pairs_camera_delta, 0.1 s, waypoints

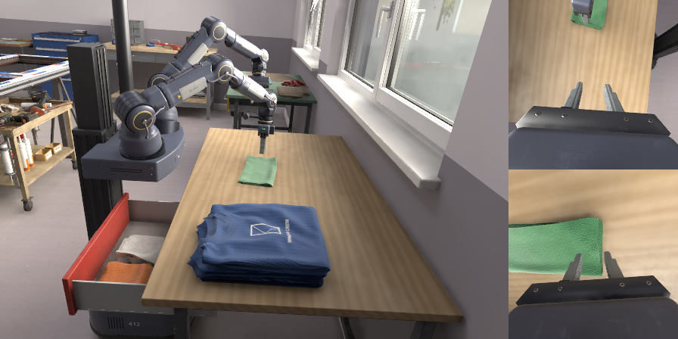R 38 -89 1588, -8 95 29, 11 -28 95, 41. L 14 -343 1760, -6 100 -1, -100 -6 -2, 40. Base. Camera 1421, 7 -91 -41

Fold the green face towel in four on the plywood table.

R: position x=-4 y=+30 z=+16 rotation rx=-0.4 ry=-0.4 rz=+0.1 | L: position x=+1 y=+0 z=+1 | base forward=+0 left=+0 turn_left=+0.0
